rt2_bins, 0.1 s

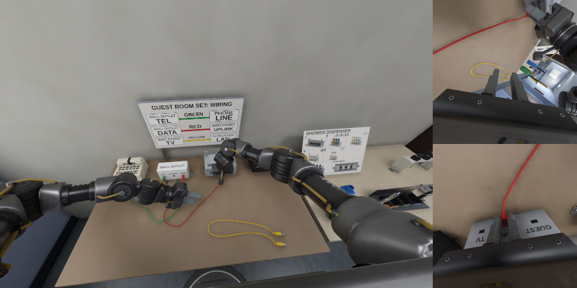R 607 -89 897, 25 0 -97, 1 100 0, 14. L 426 51 1000, 7 -78 -62, 27 -59 76, 26. Base. Camera 130 -9 1621, 71 -7 -70, -10 -99 0

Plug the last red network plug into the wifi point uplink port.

0 130 128 128 128 128 128 255 128 128 128 128 128 128 195 128 128 128
